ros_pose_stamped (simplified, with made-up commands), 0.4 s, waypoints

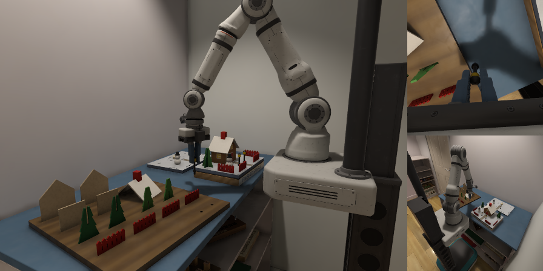R 435 150 132, 0 1 -100, -44 -90 -1, 14. Base. Camera -17 958 387, 45 -88 -17, -89 -45 0
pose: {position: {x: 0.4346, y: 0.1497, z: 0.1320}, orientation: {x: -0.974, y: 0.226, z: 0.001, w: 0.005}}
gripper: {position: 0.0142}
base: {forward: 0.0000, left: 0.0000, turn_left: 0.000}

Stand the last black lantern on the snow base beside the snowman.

pose: {position: {x: 0.5239, y: 0.0239, z: 0.1259}, orientation: {x: -0.969, y: 0.246, z: -0.002, w: 0.000}}
gripper: {position: 0.0002}
